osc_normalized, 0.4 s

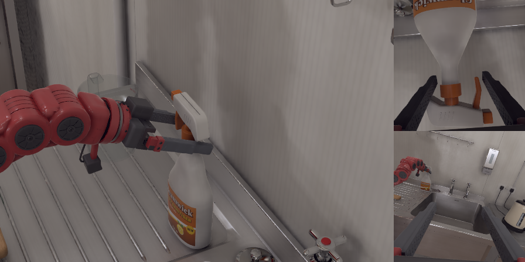R 663 -42 331, -7 100 -7, 99 8 15, 80. L 267 786 204, -1 91 -42, -100 -1 0, 80. Camera 1050 384 830, -72 38 -58, 45 89 2

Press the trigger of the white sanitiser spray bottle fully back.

[0.001, 0.002, 0.000, 0.000, 0.000, 0.000, -1.00, -0.008, -0.120, -0.038, 0.000, 0.000, 0.000, -0.99]
